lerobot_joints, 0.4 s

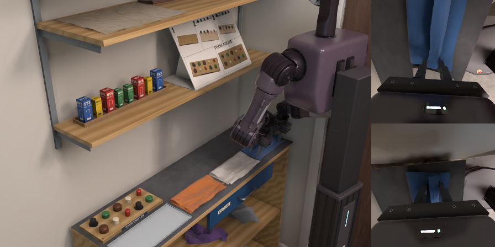R joints -14 8 -14 97 10 -67 85, 415 -200 845, 26 -7 -96, -95 -21 -24, 32. L joints 17 15 -65 85 -21 -74 7, 381 -11 845, 28 6 -96, -94 -21 -28, 30. Torso joints 916. Base. Camera -930 1397 1966, 71 -53 -45, -60 -80 -1
{"right_j1.pos": -14.5, "right_j2.pos": 8.1, "right_j3.pos": -14.1, "right_j4.pos": 96.9, "right_j5.pos": 10.2, "right_j6.pos": -66.8, "right_j7.pos": 84.9, "right_grip.pos": 29, "left_j1.pos": 16.8, "left_j2.pos": 14.9, "left_j3.pos": -65.1, "left_j4.pos": 85.3, "left_j5.pos": -20.6, "left_j6.pos": -74.0, "left_j7.pos": 7.2, "left_grip.pos": 27, "t1.pos": 915.6, "forward.pos": 0.0, "left.pos": 0.0, "turn_left.pos": 0.0}

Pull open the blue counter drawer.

{"right_j1.pos": -11.6, "right_j2.pos": 8.6, "right_j3.pos": -15.4, "right_j4.pos": 95.8, "right_j5.pos": 11.0, "right_j6.pos": -75.0, "right_j7.pos": 84.5, "right_grip.pos": 32, "left_j1.pos": 10.8, "left_j2.pos": 10.1, "left_j3.pos": -51.8, "left_j4.pos": 83.8, "left_j5.pos": -29.8, "left_j6.pos": -76.6, "left_j7.pos": 3.3, "left_grip.pos": 34, "t1.pos": 915.6, "forward.pos": 0.0, "left.pos": -0.1, "turn_left.pos": 0.0}
